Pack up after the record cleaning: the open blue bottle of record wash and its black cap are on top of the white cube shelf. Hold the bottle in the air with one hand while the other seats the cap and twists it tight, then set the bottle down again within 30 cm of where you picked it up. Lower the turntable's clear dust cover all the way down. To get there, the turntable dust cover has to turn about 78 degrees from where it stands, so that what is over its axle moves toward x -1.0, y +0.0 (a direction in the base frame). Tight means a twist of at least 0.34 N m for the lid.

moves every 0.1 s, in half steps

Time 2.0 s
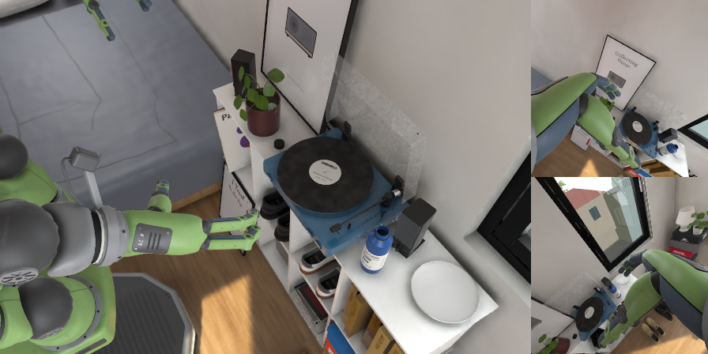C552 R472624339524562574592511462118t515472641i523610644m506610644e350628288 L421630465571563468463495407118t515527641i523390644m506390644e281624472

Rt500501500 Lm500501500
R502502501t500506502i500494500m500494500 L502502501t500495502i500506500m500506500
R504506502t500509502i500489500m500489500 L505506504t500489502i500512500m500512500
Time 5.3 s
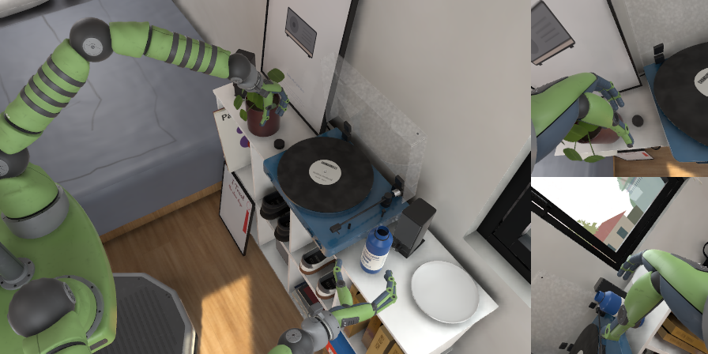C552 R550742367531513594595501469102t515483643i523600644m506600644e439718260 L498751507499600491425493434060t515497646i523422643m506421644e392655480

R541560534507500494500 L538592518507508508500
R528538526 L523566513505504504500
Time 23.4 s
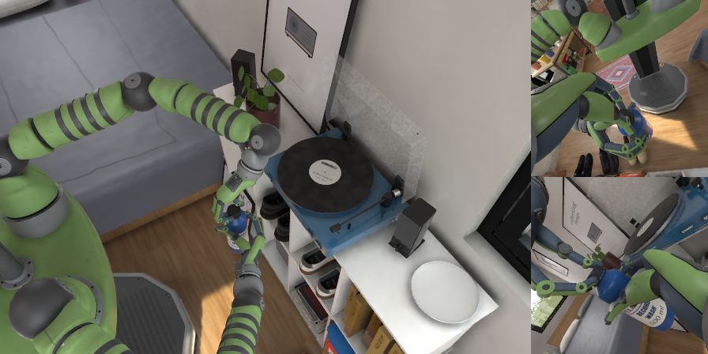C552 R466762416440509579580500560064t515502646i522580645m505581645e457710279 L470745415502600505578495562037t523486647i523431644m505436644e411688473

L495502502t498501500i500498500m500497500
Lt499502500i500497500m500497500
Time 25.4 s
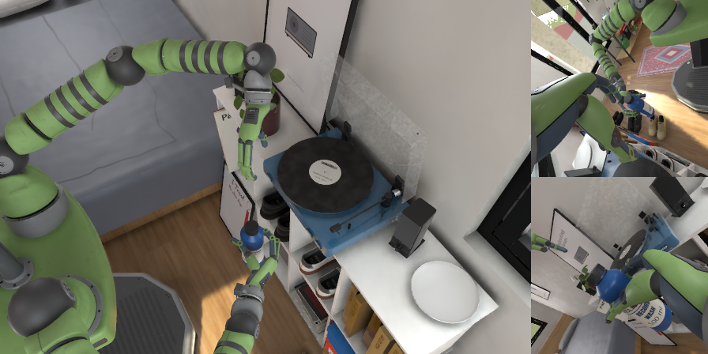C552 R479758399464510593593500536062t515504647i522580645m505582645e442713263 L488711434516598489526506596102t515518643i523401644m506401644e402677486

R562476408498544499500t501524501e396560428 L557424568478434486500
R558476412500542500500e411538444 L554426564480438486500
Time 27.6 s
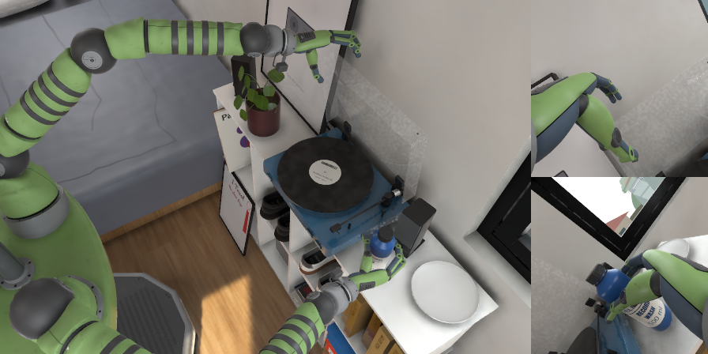C552 R564755393531512594595499469062t515504647i522580645m505582645e461715285 L543686490560579514423561482102t515518643i523401644m506401644e394650467

R499520502t502521502i499479496m500490498 L518542517497482497500
R497508501t501509501i500491498m500496499 L513558510
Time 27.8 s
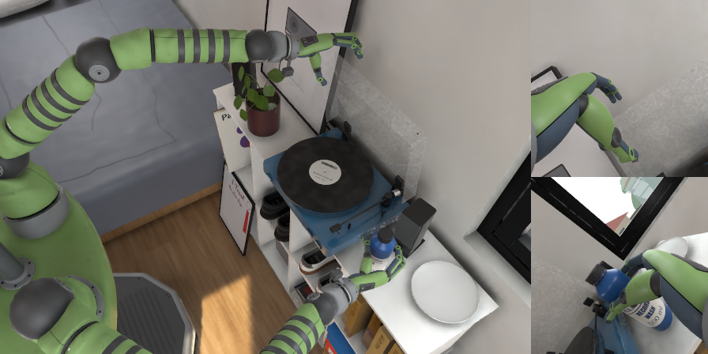C552 R564756393531512594595499469062t516504647i523580645m505582645e461718286 L545690491560579516425562478102t515518643i523401644m506401644e397653461

Rt499500500i499500500m500501500 L509566509
R497504501t499499500i499501500 L506564507
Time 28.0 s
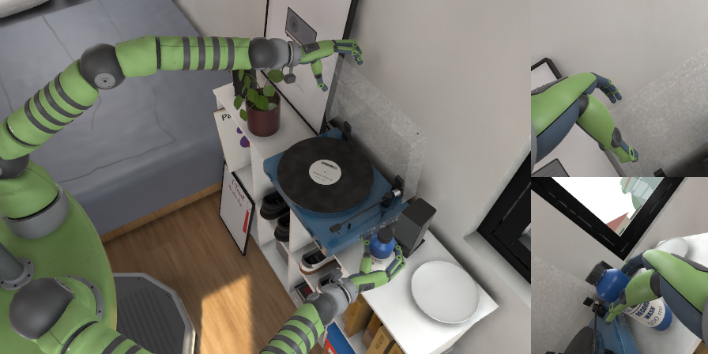C552 R564757393531512594595499468067t515501647i523582645m505584646e461718286 L546696492559579517425562478102t515518643i523401644m506401644e400655458

Rt499500500i499501500m500501500 L504554502
Rt499500500i500501500m500502500 L501536503
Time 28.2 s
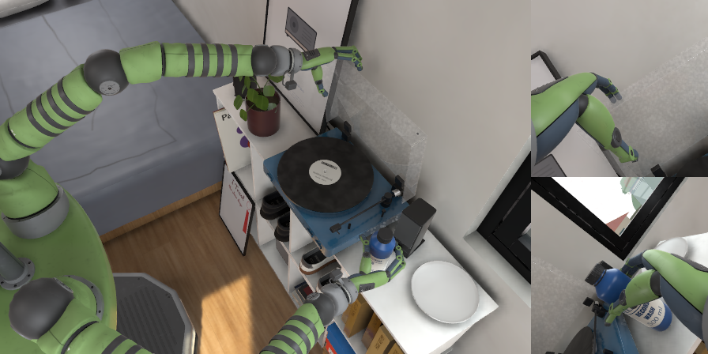C552 R564757393531512594595499468070t515500646i522584645m505584646e461718286 L546701492559579517425562478102t515518643i523401644m506401644e402657455

Rt499499500i500503500m500504500 L499520502
Rt499490498i500511499m500510499
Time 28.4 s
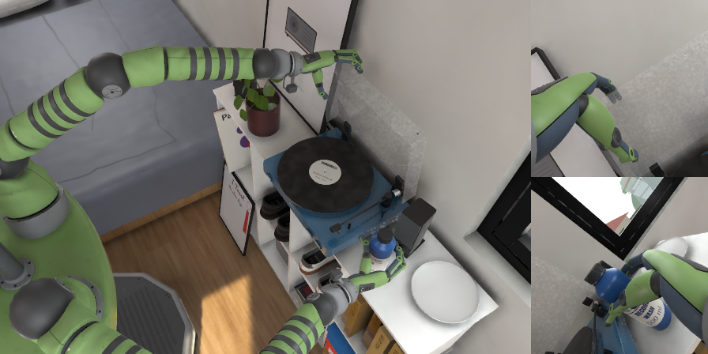C552 R565757393531512594595499468073t515499646i522586645m505587646e461718286 L547703492559579517425562478102t515518643i523401644m506401644e403659454

Rt499485498i500514499m500510499
Rt500486496i501508499m500507499
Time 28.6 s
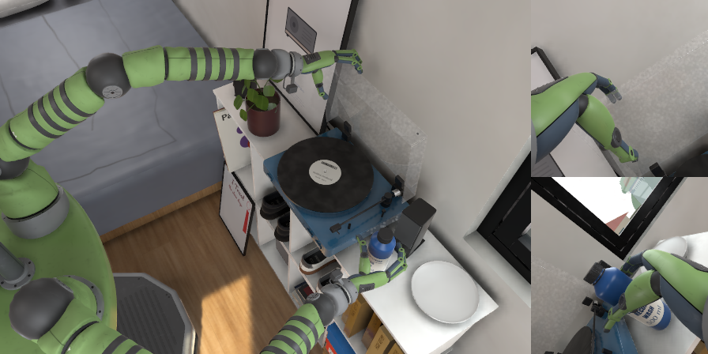C552 R565757393531512594595499468092t514488645i523596644m505595645e461718286 L547703492559579517425562478102t515518643i523401644m506401644e403659454

Rt500495500m501502499
Ri500498499
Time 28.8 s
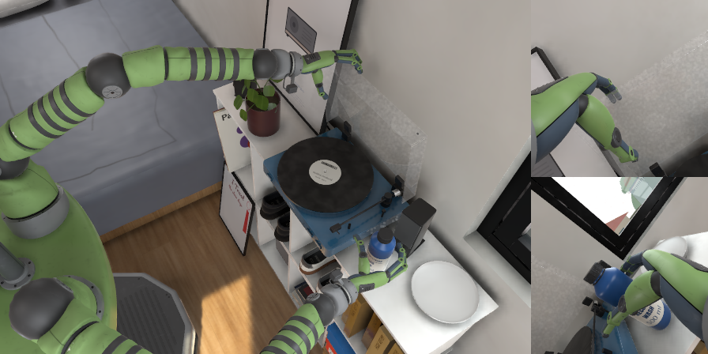C552 R564757393531512594595499469096t515485644i523596644m506596644e461718286 L547703492559579517425562478102t515518643i523401644m506401644e403659454

Ri500499500
hold
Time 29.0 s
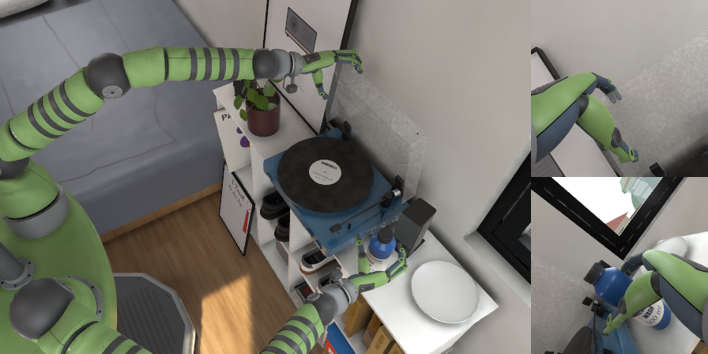C552 R564757393531512594595499469094t515487645i523595644m506595644e461718286 L547703492559579517425562478102t515518643i523401644m506401644e403659454

R496498498t500498500i500504501m500504500 L496498500
R495496496t500493497i500507500m500507500 L492498498
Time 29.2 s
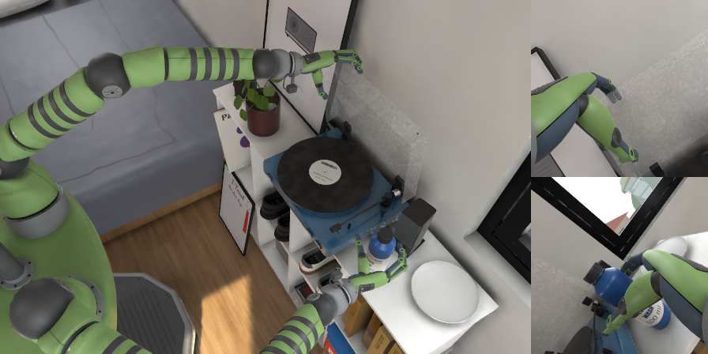C552 R564758393531512594595499469097t515485645i523598644m506598644e461718286 L547703492559579517425562478102t515518643i523401644m506401644e403659454

R493496490 L484500492
R490494478 L464502481
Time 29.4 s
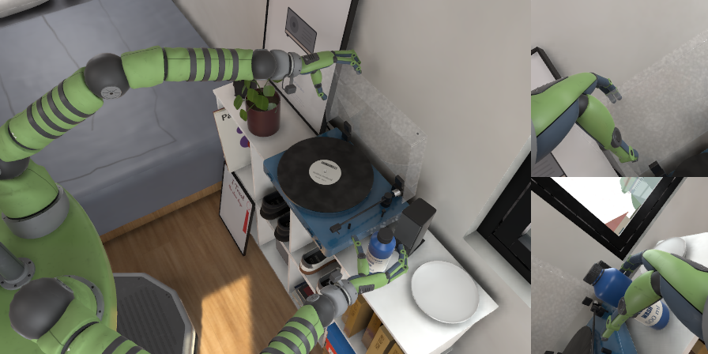C552 R564757392531512594595499469107t515480643i523602644m506602644e460718285 L545703492559579517425562478102t515518643i523401644m506401644e403658452

R483492459 L445506470
R476488436e470496455 L425510461499500502500
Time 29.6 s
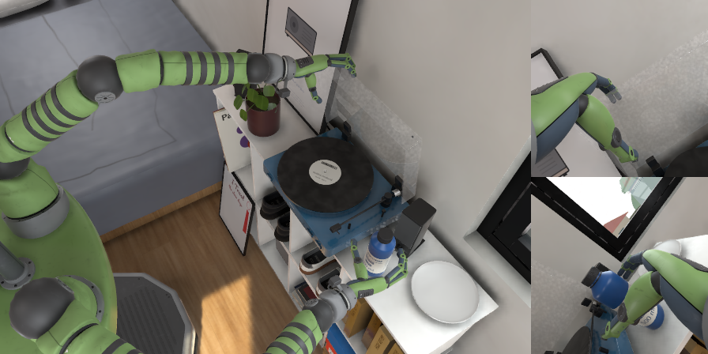C552 R563757388531512594595499468107t515480643i523602644m506602644e459718282 L541704489559579517425562478102t515518643i523400644m506401644e401654446

R471484420e455498440 L414518456
R467484410e444498430 L406526455500498504500
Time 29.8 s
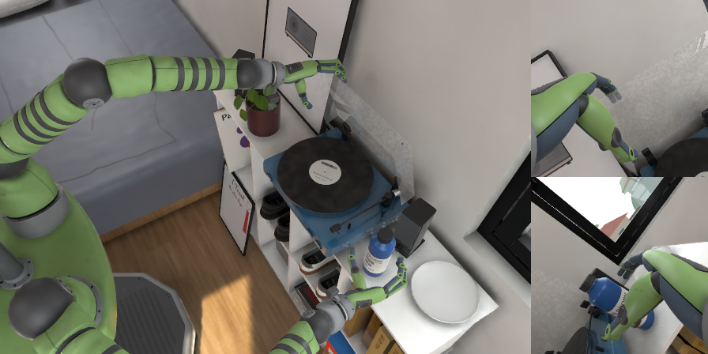C552 R560756380531512594595499468108t515480642i523602644m506602644e455717277 L533706484559579517424561478102t515518643i523400644m506401644e398649437

R463486404e440510430 L406538455
R465484405e436514433 L408544456500500504500i501501500
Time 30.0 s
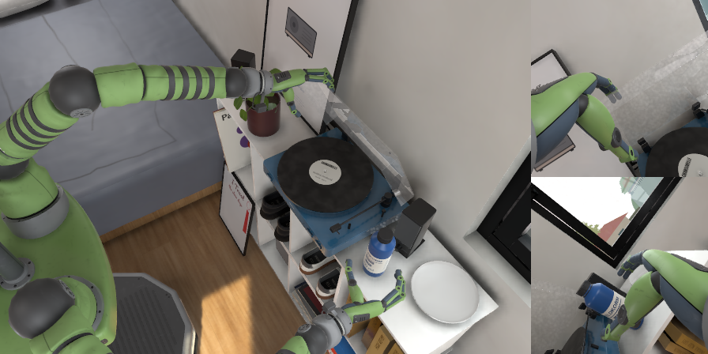C552 R557755371531512594595499468108t515479642i523602644m506602644e450717270 L525709480558580517424560477102t515518643i523400644m506401644e394647428

R468484412e437520440 L410552456498500504500
R473488430e447524453 L412562457498500504500
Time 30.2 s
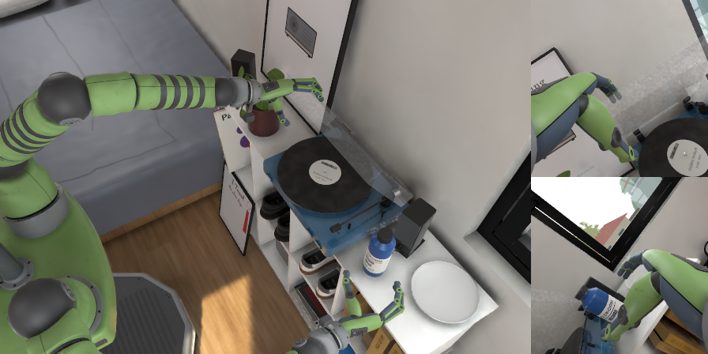C552 R555754364531512594595499468108t515479642i523602644m506602644e444718265 L517714476557580516423559477102t515518643i524400644m506401644e392645420

R480490449e457520465 L416570457
R487492470e475520482 L424576460500500504500
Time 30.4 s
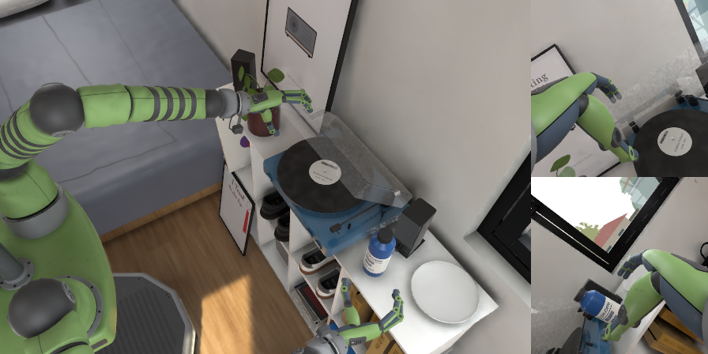C552 R553753359531512594595499469108t515479642i523602644m506602644e439720261 L509721472557581516423559477102t515518643i524400644m506401644e390646413

R491496485e488516492 L429582463
Re496510498 L435588468499500506500
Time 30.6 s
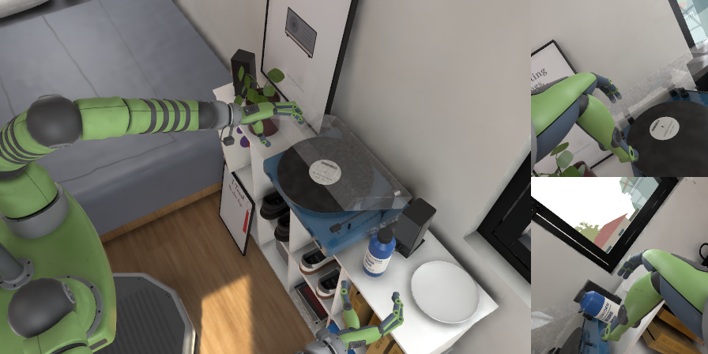C552 R553753358531512594595499469108t515479642i523602644m506602644e438721260 L503729469556582516422558477102t515518643i524400644m506401644e389648407

L441592471i499502500
R497496501 L449594477498500504500e515552454
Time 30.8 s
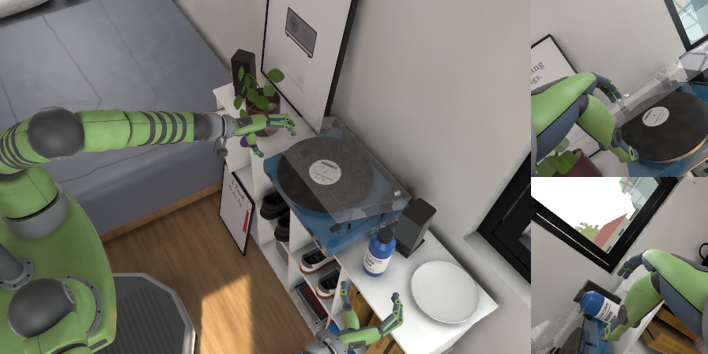C552 R553753358531512594595499469108t515479642i523602644m506602644e438721260 L498737466554582516421557477102t515518643i523401644m506401644e389651402

L458594481498500504500i499501500e520558456
L467592485
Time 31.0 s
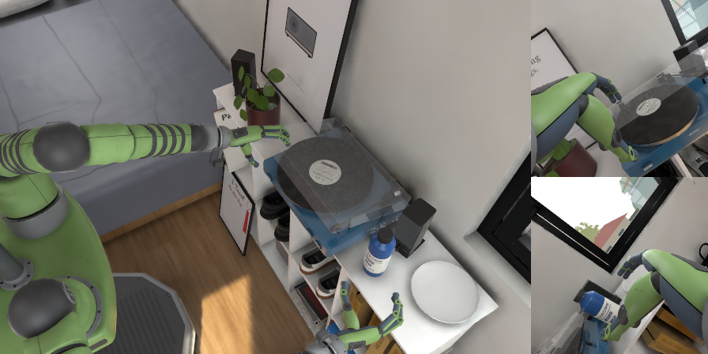C552 R553753358531512594595499469108t515479642i523602644m506602644e438721260 L495746464553583516420556476102t515518643i523401644m506401644e391657398

L475584488498500504500i500499500
L479574493
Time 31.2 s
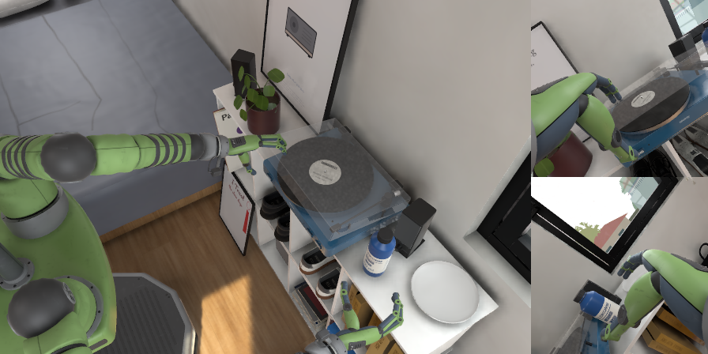C552 R553753358531512594595499469108t515479642i523602644m506602644e438721260 L493754463553584515420555476102t515518643i523401644m506401644e393662396

L485562495
L490542498
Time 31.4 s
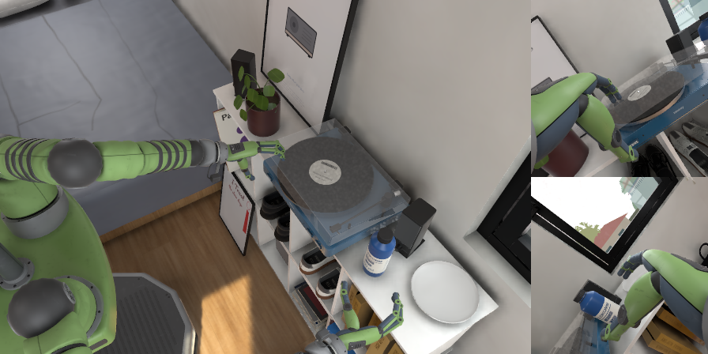C552 R553753358531512594595499469108t515479642i523602644m506602644e438721260 L492759463552584515420555476102t515518643i523401644m506401644e395665395

L495526497499500502500e509524491
Le503514493
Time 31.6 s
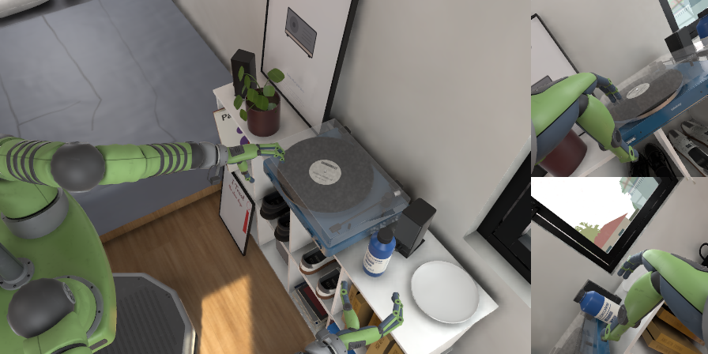C552 R553753358531512594595499469108t515479642i523602644m506602644e438721260 L491761462553584515420555476103t515518643i523400644m506399644e396668394

Lm500501500
hold
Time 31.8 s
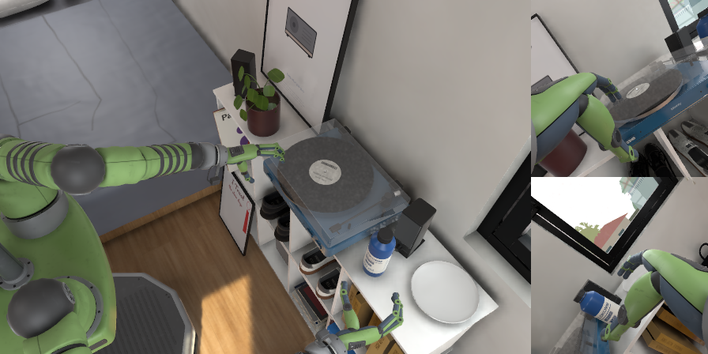C552 R553753358531512594595499469108t515479642i523602644m506602644e438721260 L491761462553584515420555476104t515518643i523399644m506398643e396669393

Lm500503500
L497504501i501502500
hold
Lm500504501
L497502501i500502501
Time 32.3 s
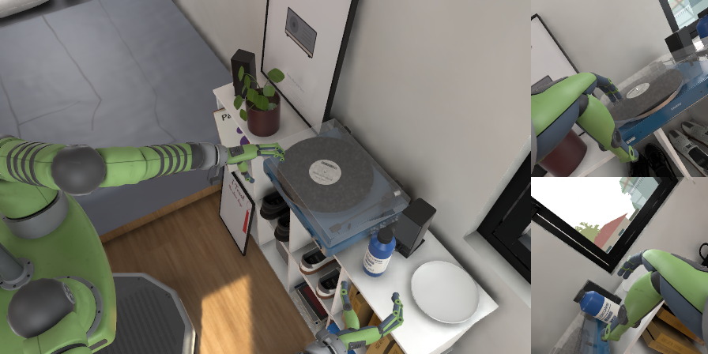C552 R553753358531512594595499469108t515479642i523602644m506602644e438721260 L491761462553583515420555476103t515518643i523400643m506399643e396669393

L497496501i500503501
L496484498m500505501
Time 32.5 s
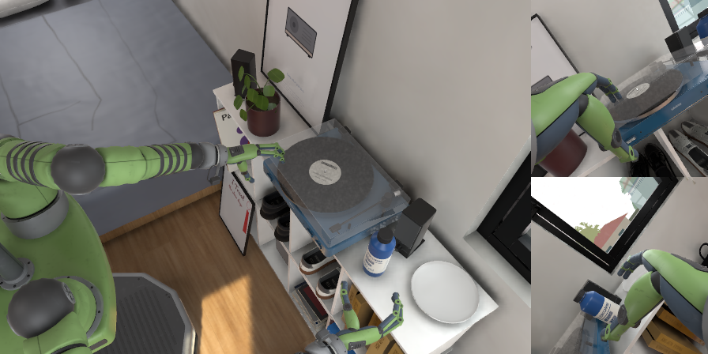C552 R553753358531512594595499469108t515479642i523602644m506602644e438721260 L491761462553584515420555476103t515518643i523400644m506400644e396668393

L493458497
L484430492
